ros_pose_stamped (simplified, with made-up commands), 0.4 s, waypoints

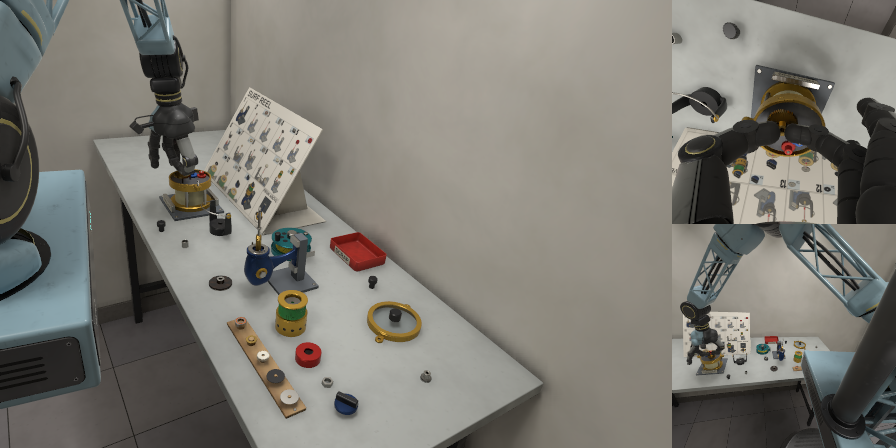R 379 687 112, 12 2 -99, -28 96 -2, 4, tips 0 -16 158, 30 95 176, 0 11 160, -30 94 176. Camera 199 -487 603, 43 77 -47, 90 -43 11
pose: {position: {x: 0.3785, y: 0.6867, z: 0.1118}, orientation: {x: -0.143, y: 0.988, z: 0.000, w: 0.058}}
gripper: {position: 0.0039}
thumb: {thumb_x: 0.0000, thumb_y: -0.0165, thumb_z: 0.1584}
index: {index_x: 0.0303, index_y: 0.0948, index_z: 0.1760}
middle: {middle_x: 0.0000, middle_y: 0.0107, middle_z: 0.1599}
ring: {ring_x: -0.0303, ring_y: 0.0943, ring_z: 0.1761}

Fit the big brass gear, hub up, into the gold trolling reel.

pose: {position: {x: 0.3787, y: 0.6873, z: 0.1002}, orientation: {x: -0.143, y: 0.988, z: 0.000, w: 0.058}}
gripper: {position: 0.0000}
thumb: {thumb_x: 0.0000, thumb_y: -0.0123, thumb_z: 0.1561}
index: {index_x: 0.0303, index_y: 0.0945, index_z: 0.1761}
middle: {middle_x: 0.0000, middle_y: 0.0035, middle_z: 0.1557}
ring: {ring_x: -0.0303, ring_y: 0.0943, ring_z: 0.1762}
